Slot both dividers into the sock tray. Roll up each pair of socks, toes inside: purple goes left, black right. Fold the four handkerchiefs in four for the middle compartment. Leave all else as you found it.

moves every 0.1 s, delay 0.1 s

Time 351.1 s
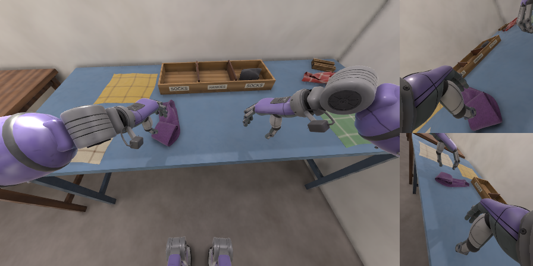C554 R547586319500600500428500570062t515508625i521586625m504586626r487586622e619544251 L464589326512594532466534412052t515486624i521420626m504420626r488419622e382551253 E500554

L499507495506501497500
L500504497503501499500
hold
L500500500500500500500
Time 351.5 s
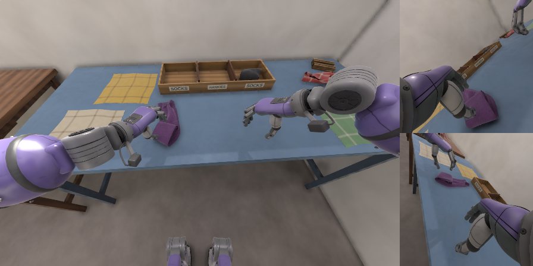C554 R547586319500600500428500570062t515508625i521586625m504586626r487586622e619544251 L464591324515591539466542416052t515486624i521420626m504420626r488419622e381552249 E500554

Le499496502
hold
hold
L500505500500501500500
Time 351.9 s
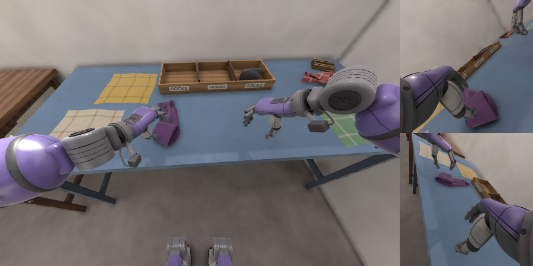C554 R547586319500600500428500570062t515508625i521586625m504586626r487586622e619544251 L464591324515591539466542416052t515486624i521420626m504420626r488419622e381551250 E500554

L500511499
L500516499500502500500
L500519499500503500500
L499520498500503500500
